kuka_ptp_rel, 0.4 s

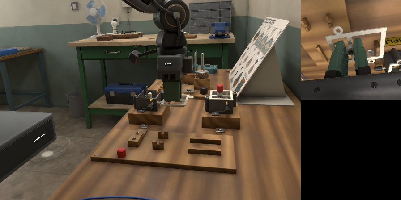R joints -27 34 91 0 55 27, 507 229 112, 0 0 -100, -1 100 0, 14. Torso joints 483. Base. Camera 621 -396 308, -25 92 -31, 97 25 -5

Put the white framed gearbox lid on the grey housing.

PTP_REL {A1 -9.96, A2 -3.82, A3 2.81, A4 0.01, A5 1.02, A6 9.96}
GRIP(0.4)
